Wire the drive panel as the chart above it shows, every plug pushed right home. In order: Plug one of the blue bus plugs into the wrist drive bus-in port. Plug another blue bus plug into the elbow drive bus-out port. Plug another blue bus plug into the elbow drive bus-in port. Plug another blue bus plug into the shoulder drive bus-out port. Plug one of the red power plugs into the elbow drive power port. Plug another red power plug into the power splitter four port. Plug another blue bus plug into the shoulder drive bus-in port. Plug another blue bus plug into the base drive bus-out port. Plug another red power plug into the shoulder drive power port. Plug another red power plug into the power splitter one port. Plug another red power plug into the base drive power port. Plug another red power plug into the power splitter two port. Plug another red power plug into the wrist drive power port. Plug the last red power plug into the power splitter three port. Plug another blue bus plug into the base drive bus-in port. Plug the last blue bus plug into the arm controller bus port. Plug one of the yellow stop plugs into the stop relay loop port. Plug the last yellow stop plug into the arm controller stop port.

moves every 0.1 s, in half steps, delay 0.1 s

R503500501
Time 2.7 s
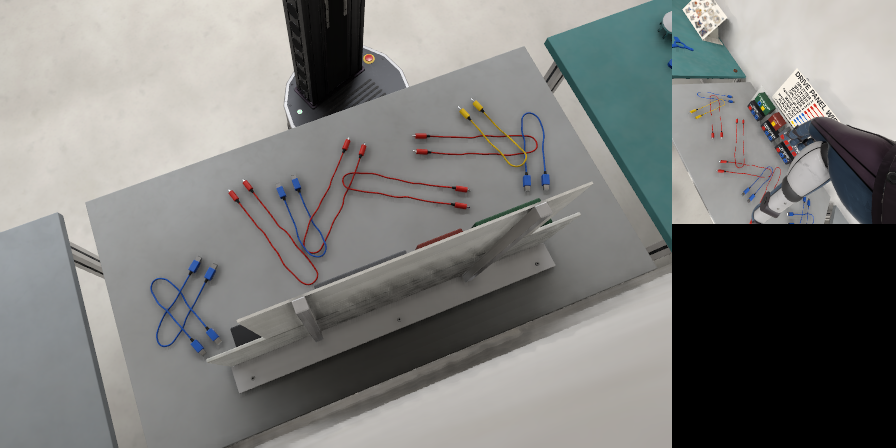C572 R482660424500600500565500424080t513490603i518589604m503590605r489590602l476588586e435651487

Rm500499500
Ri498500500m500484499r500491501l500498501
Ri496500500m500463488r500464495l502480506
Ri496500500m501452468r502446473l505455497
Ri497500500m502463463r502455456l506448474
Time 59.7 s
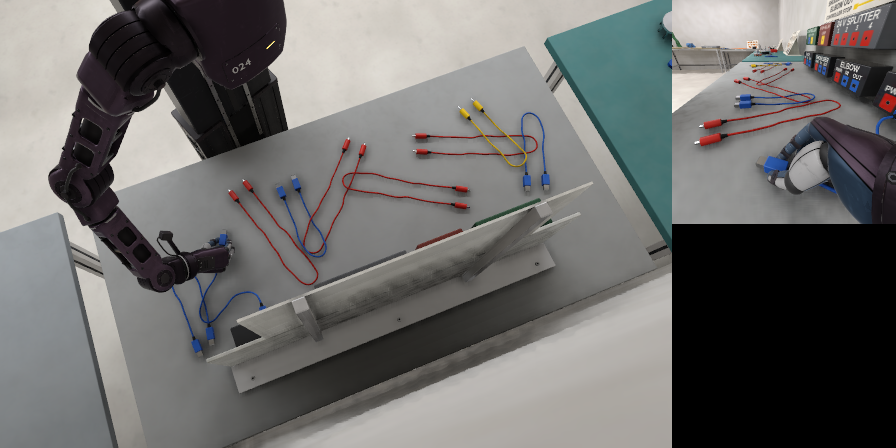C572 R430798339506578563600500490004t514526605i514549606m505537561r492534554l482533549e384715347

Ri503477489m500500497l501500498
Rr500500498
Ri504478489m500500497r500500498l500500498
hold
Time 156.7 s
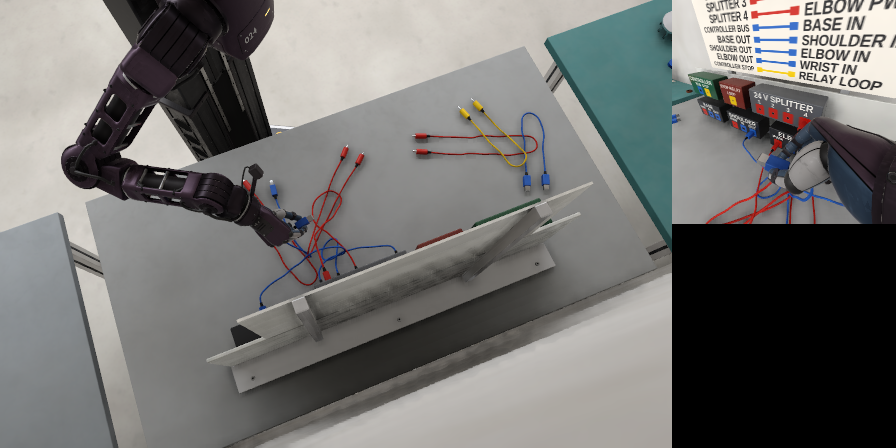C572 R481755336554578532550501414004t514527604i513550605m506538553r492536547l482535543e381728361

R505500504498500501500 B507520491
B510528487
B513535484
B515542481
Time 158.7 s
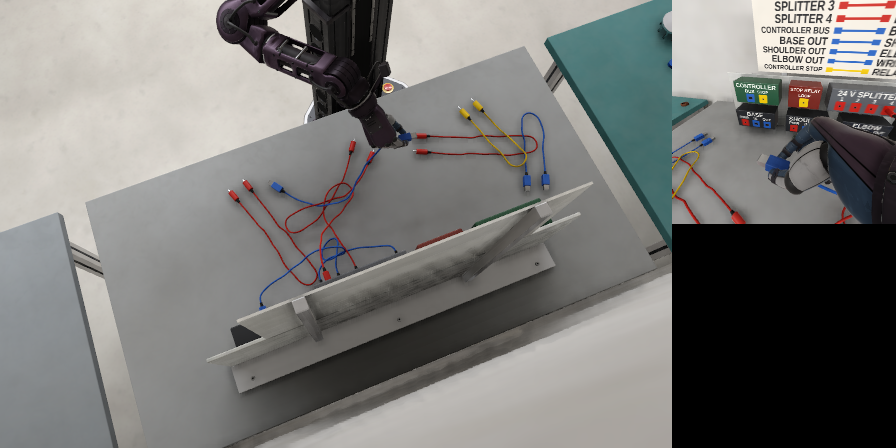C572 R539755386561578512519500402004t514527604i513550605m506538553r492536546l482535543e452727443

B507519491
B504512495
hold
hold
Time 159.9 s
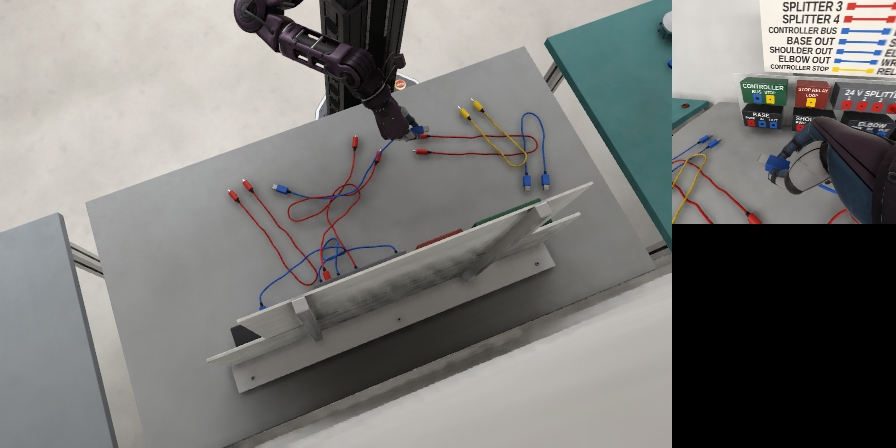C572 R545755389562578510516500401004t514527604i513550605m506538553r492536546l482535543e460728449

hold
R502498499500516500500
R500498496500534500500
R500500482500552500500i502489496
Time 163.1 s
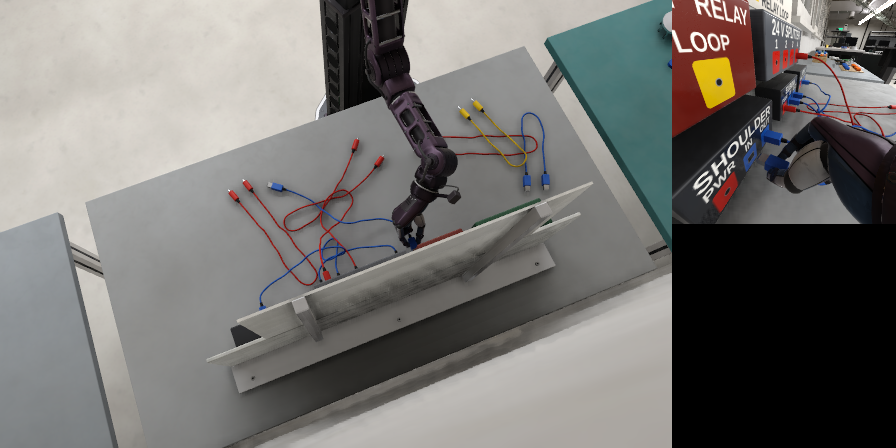C572 R544789334520580444407498463005t515526604i513550605m506538553r492536546l482535543e530752430

R502498495
R505498493
R505498493
R504498494
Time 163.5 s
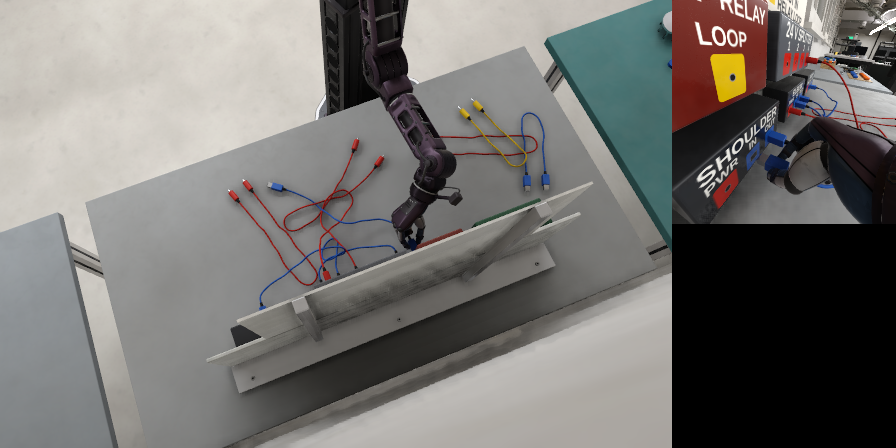C572 R544789333520582447409495458005t515526604i513550605m506538553r492536546l482535543e530751428

R503498496
R503498496t499511497
R504498494
R504498494
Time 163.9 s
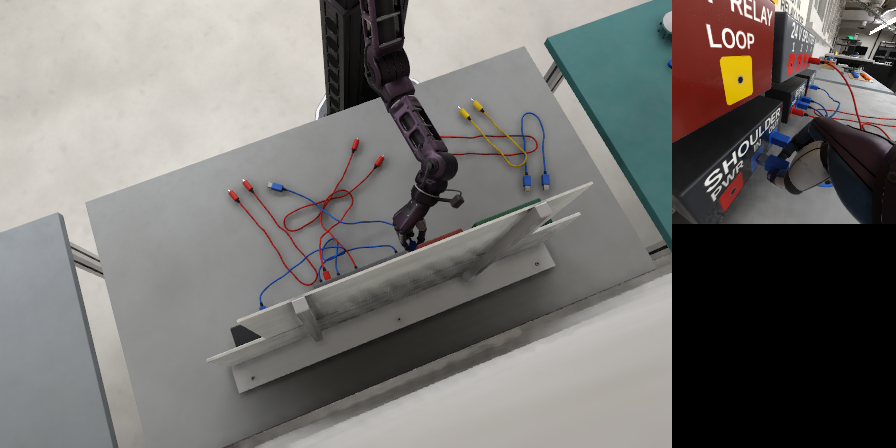C572 R544789332520582447409495458005t515526604i513550605m506538553r492536546l482535543e530750428

R504498495500506500500
R507498496500510500500
R507498496500508500500t502512497i502488496
Rt503514496i503485495
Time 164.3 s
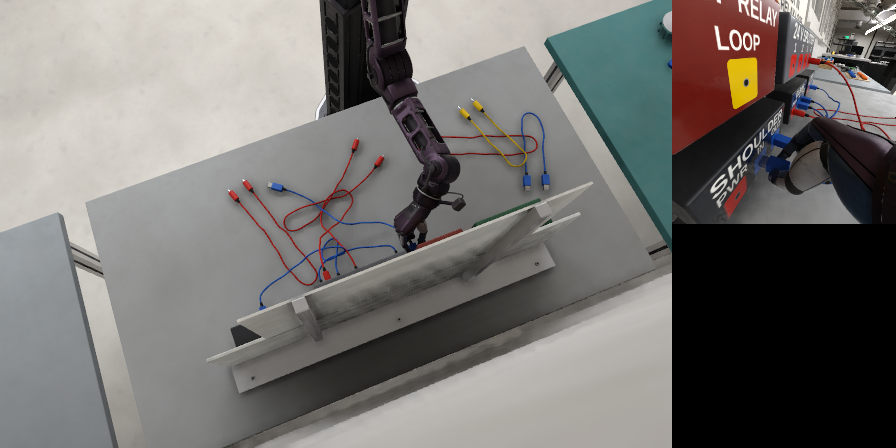C572 R545789330518582446407495462004t513526604i513550605m506538553r492536546l482535543e533749425

Rt503517495i503483493
Rt503519493i503481491
Rt503521492i503478490
R504500500500504500500t504529486i504470483
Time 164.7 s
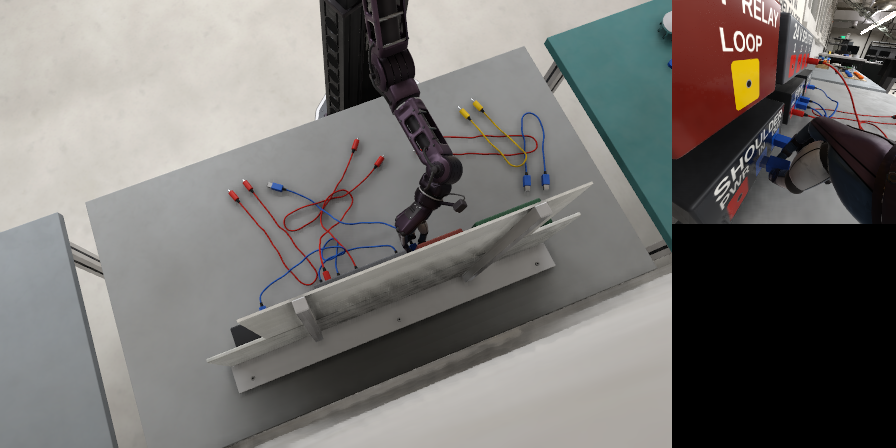C572 R545789330517582446407495463003t513527604i519550606m506538553r492536546l482535543e533749425

R509498500498508501500t505531485i499469481
R510498497499514498500t506531484i502468480
R509498495501518493500t507524490i504475487
R509500491503520489500t508526489i505474487
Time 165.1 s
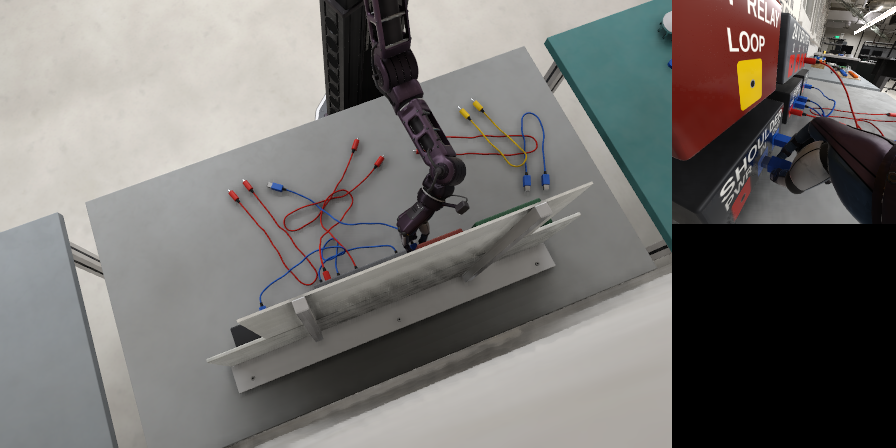C572 R546789330514582445405496470003t511528604i514550605m506538553r492536546l482535543e536747423

R511500486503518489500t508529486i506471484
R510500484503518487500t508532484i507469482
R511498483503516487500
R512500480503514489500t511531484
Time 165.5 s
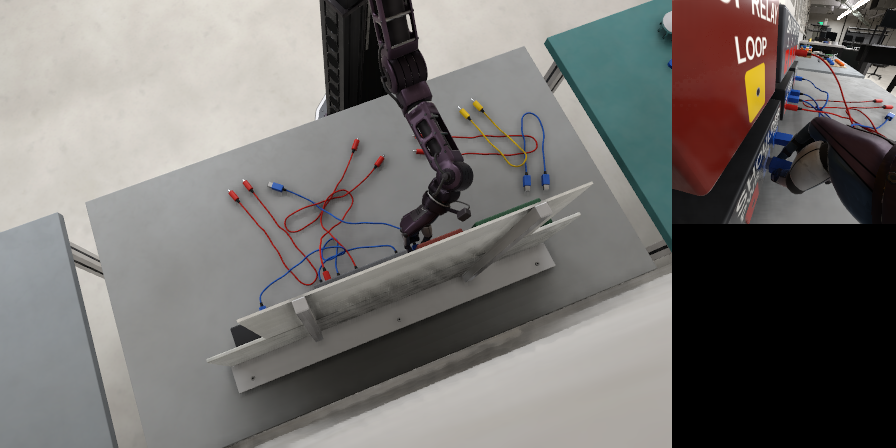C572 R546789329513582445402503481003t510528604i513550605m506538553r492536546l482535543e539744420

R513500478503510492500
R512500480
Rt515530485
R509500491497494504500t510529485
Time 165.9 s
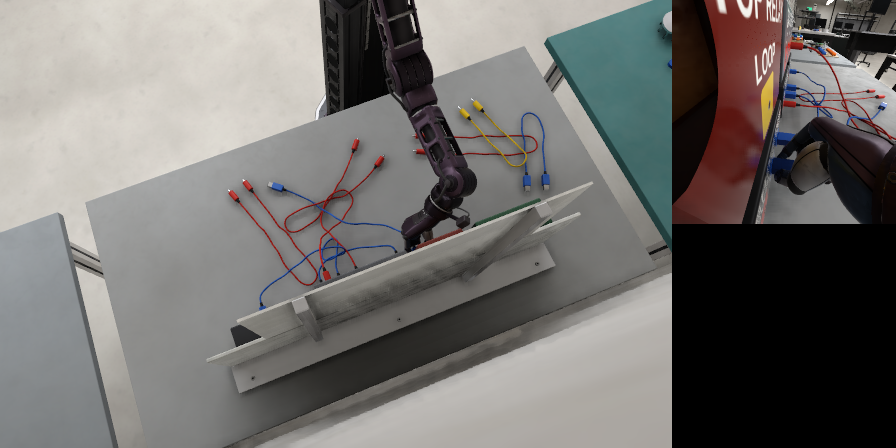C572 R547789327514583446401509488001t506530603i513551605m506538553r492536546l482535543e542740416

R504502498496484509500
R500502504494478514500
R498502510494478514500
R500502509497484511500
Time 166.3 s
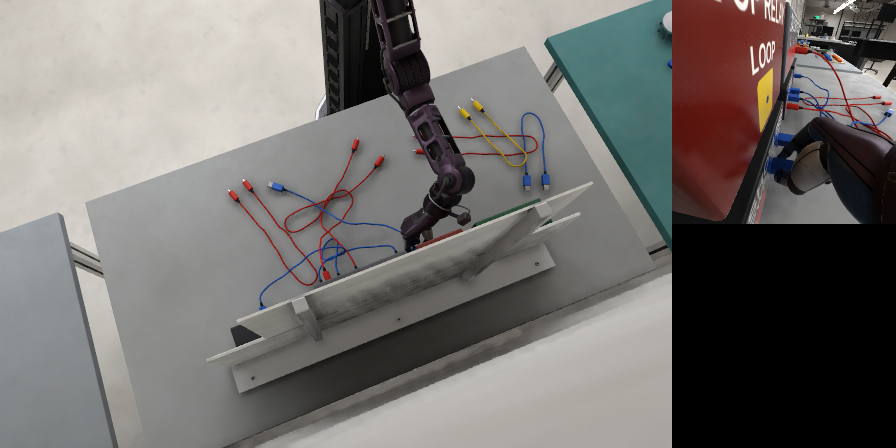C572 R547789327514582445402502478002t508529603i513550605m506538553r492536546l482535543e539744420

R500502509498492505500
R501500506
Rt505531484
hold
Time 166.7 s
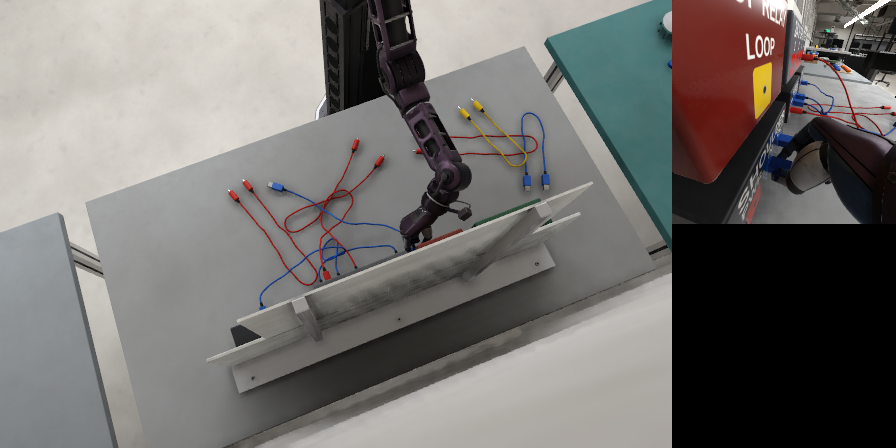C572 R547789328514582444404498473003t510529604i513551605m506538553r492536546l482535543e538745421

Rt504524489i505475488
Rt501509497i501491497
Rt500499500i500501500
Rt500497500i500503500
R499500507t500495500i500504500
Rt502483500i500516499m500501503r500499503l500500502
Ri500517499m500499504l500499503
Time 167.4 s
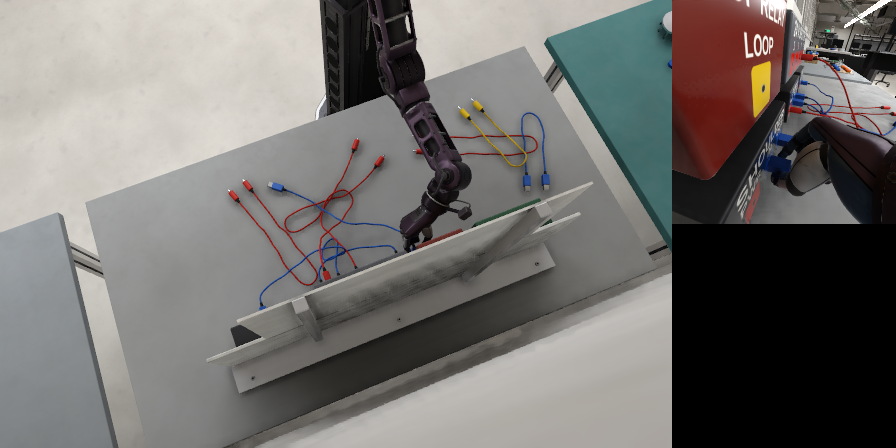C572 R546789328514582445404498473009t510525604i513555606m506538553r492536547l482535543e537746422

Rt502489501i500511500m500500505r500498506l500498505
Rt501496500i500502500m500500505r500499503l500499503
Rm500500505
R500496504t501500500r500500502l500500501
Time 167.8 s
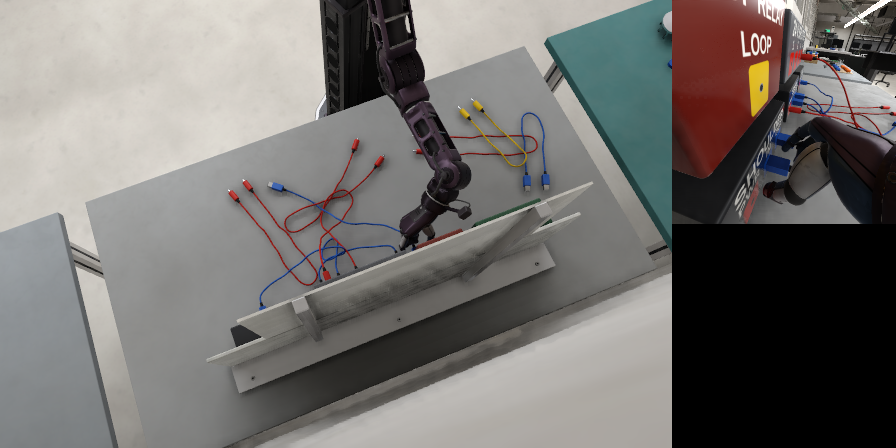C572 R546789328514582445404498473029t512511604i513568605m506537559r492534552l482533547e537746422

R496488513m500499503l500500501
R491478527
R485468541r500500502l501500501
R482460552l501500501
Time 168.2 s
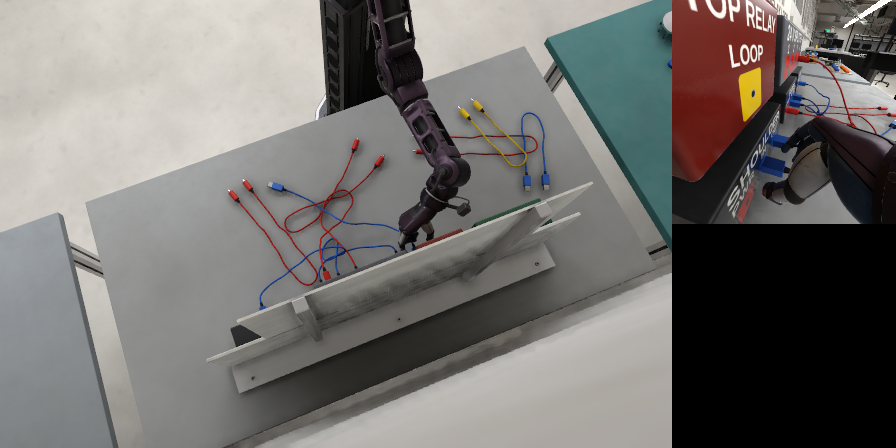C572 R545786332514582445404498473028t512511604i513567605m506536562r492534553l481533548e536749427

R480456557l500500501
R481458555r500500501l500500501
R482464548e499516547
R486472539e514510540
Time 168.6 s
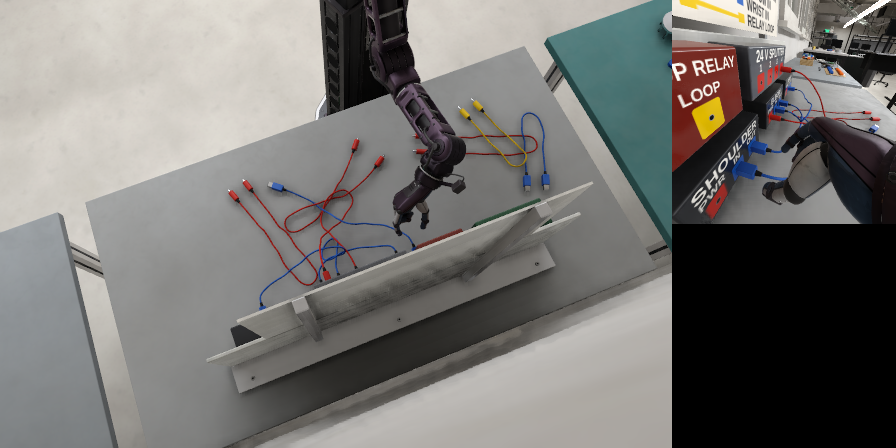C572 R541778342514582444404498473028t513511604i513567605m506536563r492534555l482533549e533753437

R492482524e515506526
Rl500500501
hold
hold
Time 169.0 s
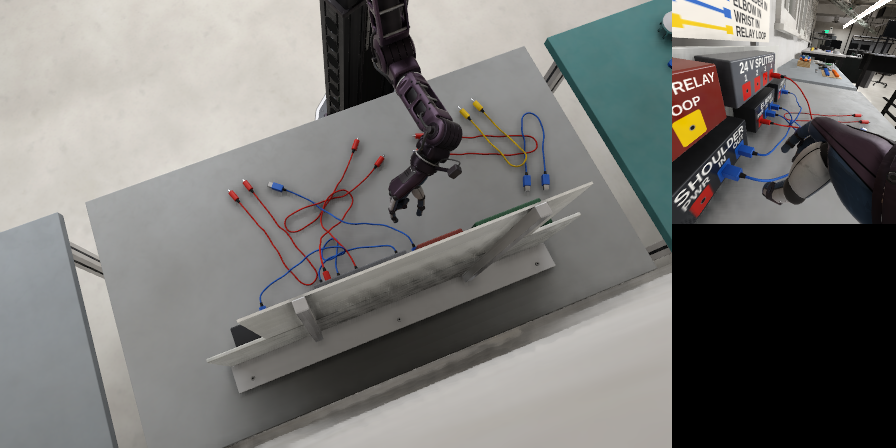C572 R540775346514582445404498473028t513511604i513567605m506536563r492534555l482533550e535754440

B498504500
B494515502
B488529503
B482541504
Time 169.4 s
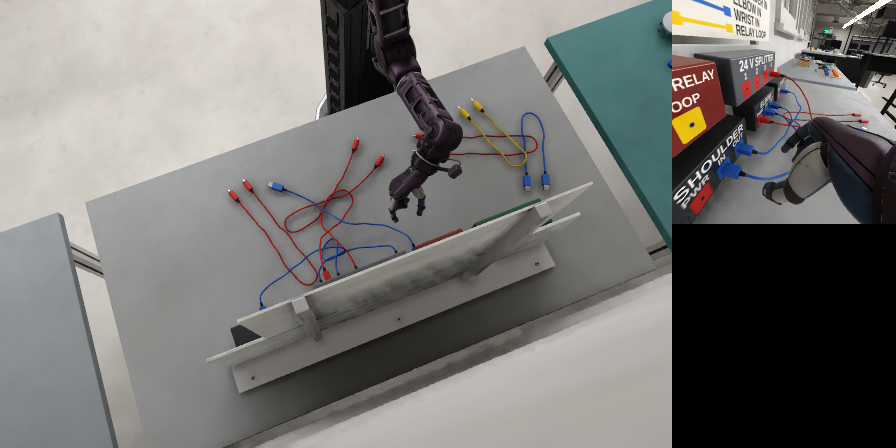C572 R542776349514582445404498473028t513511604i513567605m506536563r492534555l482533550e539754446

R505494511 B480546505
B481544505
B485535504
B491521502
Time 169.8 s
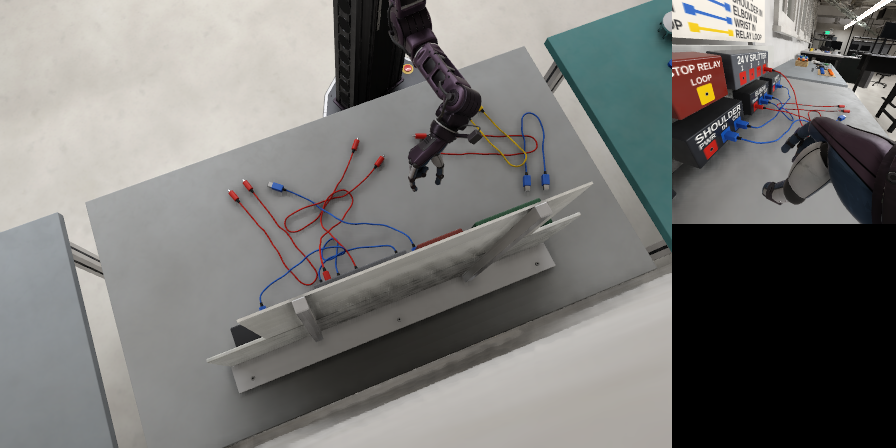C572 R554775369514582444404498472028t513511604i513567605m506536563r492534555l482533550e548754464

hold
hold
hold
hold
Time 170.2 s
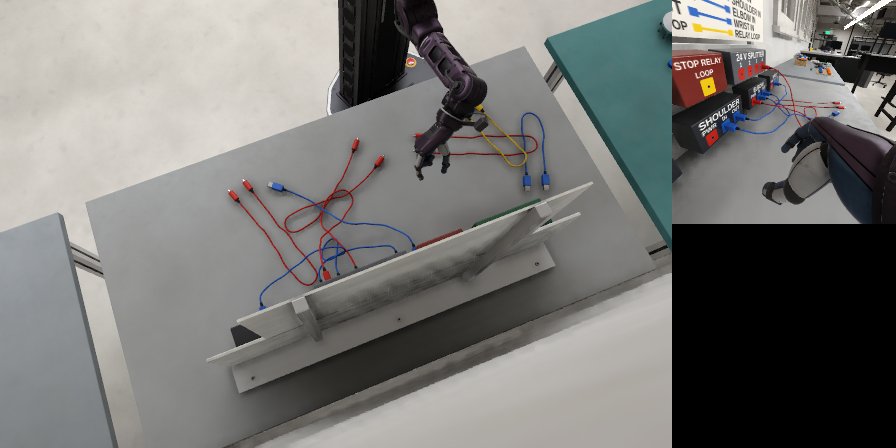C572 R555776371515582445404498472028t513511604i513567605m506536563r492534555l482533550e549754465

hold
R500496504508494503500e510498497
R495498498519488506500e519494493
R485498497525482510500e517492485
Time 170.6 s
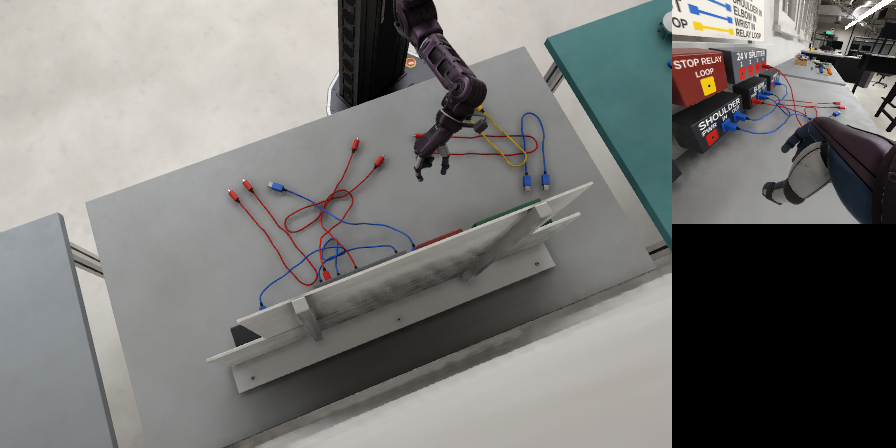C572 R556775371515583446405498470028t513511604i513567605m506536563r492534555l482533550e550754465

R477498498529480512500e511490481
R462496499532478515500e514490479
R450496499532476515500e520486478
R437498500533476517500e519486477
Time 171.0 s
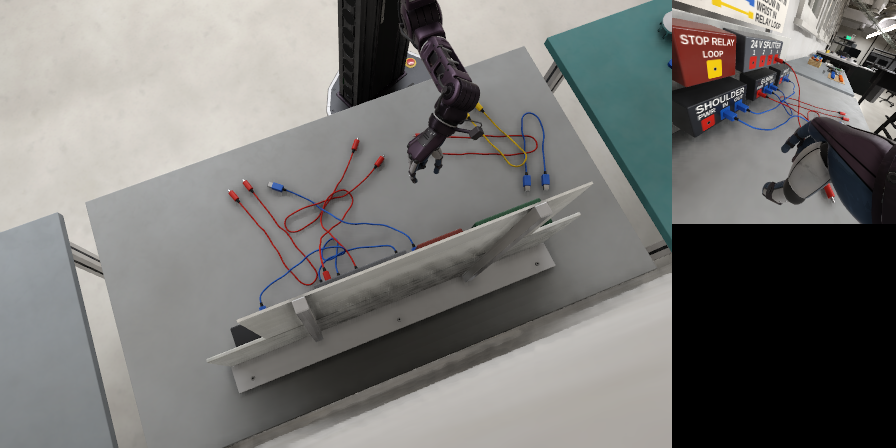C572 R549775371513594468410498456028t513511604i513567605m506536563r492534555l482533550e554752461

R428500501532476519500e513486473
R417500500531476522500e502488468
R405500499532474524500e493486463
R390500500532472527500e491484460
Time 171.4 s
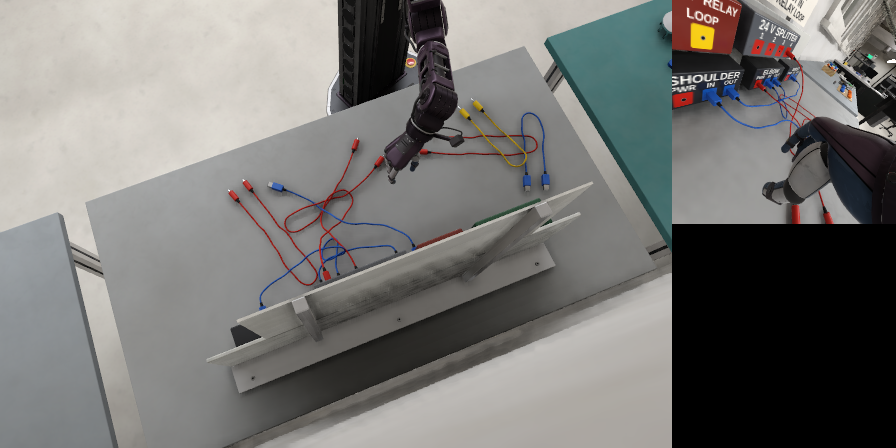C572 R534776372504600492419499441028t513511604i513567605m506536563r492534555l482533550e554749455

R381502500532472528500e493482459
R376506503532472531500e487482457
R376508503530472532500e464490464
R376510503527472536500e435502477
